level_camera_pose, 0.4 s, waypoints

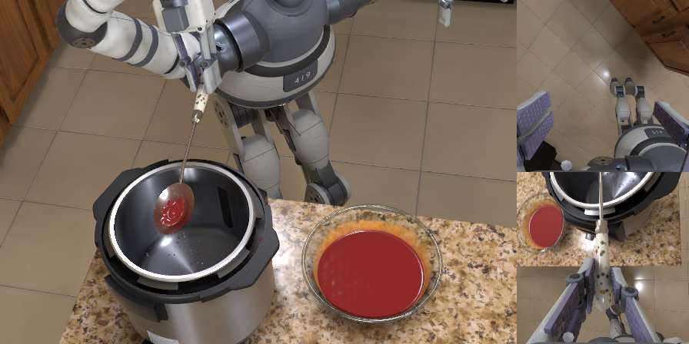R -161 902 953, 14 91 -39, -94 25 22, 20. L 327 986 1189, 0 100 0, -84 0 -54, 120. Camera 1200, -6 77 64, 100 8 0
R460726488514591461406525522020 L582746547500600500416500446120

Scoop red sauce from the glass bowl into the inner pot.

R460723486538588470417546532000
